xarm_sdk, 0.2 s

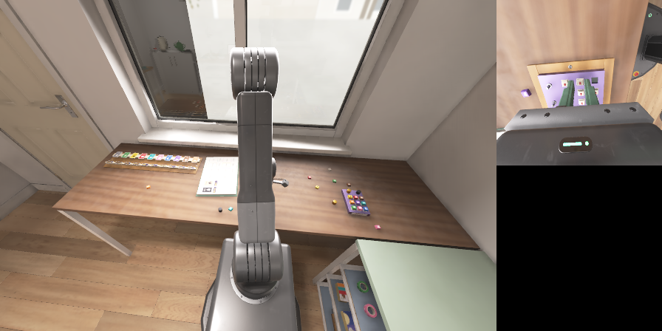R 386 -20 46, 0 0 -100, -100 0 0, 19. Base. Camera -87 8 739, 71 7 -70, 10 -100 0
arm.set_servo_cartesian([386.2, -20.2, 45.8, 180.0, -0.1, -89.9])
arm.set_gripper_position(146)
base.move(0.0, 0.0, 0.0)

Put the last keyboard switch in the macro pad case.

arm.set_servo_cartesian([396.2, -35.1, 61.5, 179.9, -0.1, -89.9])
base.move(0.0, -0.1, 0.0)
